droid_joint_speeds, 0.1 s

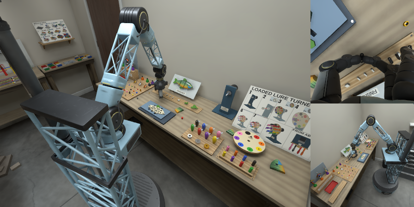R joints 4 37 1 110 5 28 -36, 700 -21 35, 8 4 -100, 87 49 9, 3, tips 0 -15 158, 30 111 168, 0 11 161, -30 111 167. Torso joints 525. Base. Camera -332 -458 773, 73 35 -59, 40 -92 -4

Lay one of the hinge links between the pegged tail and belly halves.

[-0.16, -0.26, -0.19, 0.38, 0.15, -0.11, 0.48, 1.00, 0.000, 0.000, 0.000, 0.000, 0.000, 0.000, 0.000, 0.000, 0.000, 0.000, 0.000, 0.000, -0.001, 0.000, 0.000, 0.00]
